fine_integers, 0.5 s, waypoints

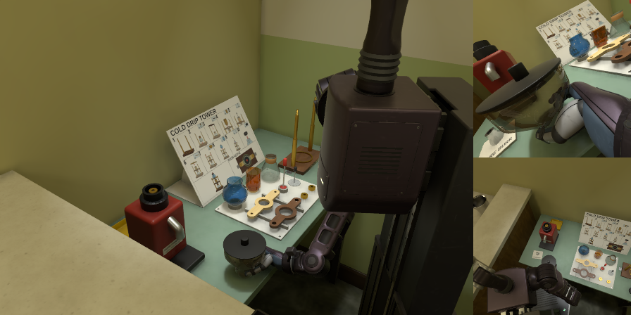R 274 -156 33, 88 31 -36, 32 -95 -3, 49, tips 13 9 105, 20 70 105, 5 70 105, -9 36 47, -18 35 42. Base. Camera 241 658 860, 6 -86 -50, -100 -7 0
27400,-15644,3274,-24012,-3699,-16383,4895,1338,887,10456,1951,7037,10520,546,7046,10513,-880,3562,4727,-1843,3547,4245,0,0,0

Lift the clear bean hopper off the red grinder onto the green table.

27434,-15613,3279,-23999,-3691,-16391,5686,1332,373,10454,1982,7506,10524,533,7479,10523,-898,3583,4729,-1801,3502,4274,4,9,1
